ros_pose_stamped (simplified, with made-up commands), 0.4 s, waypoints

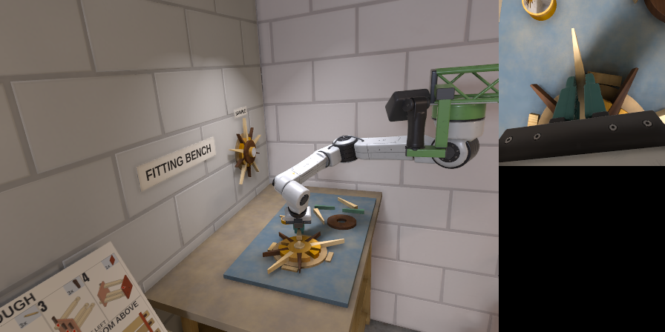R 836 94 64, 16 -47 -87, -94 -33 0, 14. Base. Camera 442 1172 679, 46 -84 -28, -89 -46 -9
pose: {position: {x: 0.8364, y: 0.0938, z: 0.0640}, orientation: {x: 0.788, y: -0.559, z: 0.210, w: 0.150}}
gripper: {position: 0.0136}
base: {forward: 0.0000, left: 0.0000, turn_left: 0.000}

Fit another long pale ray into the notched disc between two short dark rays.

pose: {position: {x: 0.8370, y: 0.0936, z: 0.0531}, orientation: {x: 0.788, y: -0.559, z: 0.210, w: 0.150}}
gripper: {position: 0.0003}
base: {forward: 0.0001, left: -0.0001, turn_left: 0.000}
